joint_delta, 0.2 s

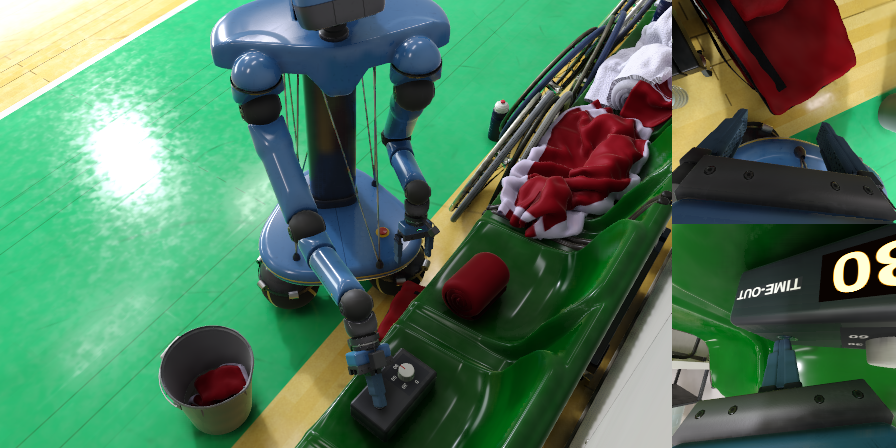R joints -16 55 52 -7 -54 -11, 867 -21 611, 80 11 -59, -33 90 -28, 0. L joints 0 -35 141 4 -88 -166, 287 200 383, 31 -7 -95, 22 -97 14, 94. Torso joints 197. Camera 1536 -186 1997, -66 8 -75, 14 99 -2

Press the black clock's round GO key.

R500500494500503501500 L501501500500500500500
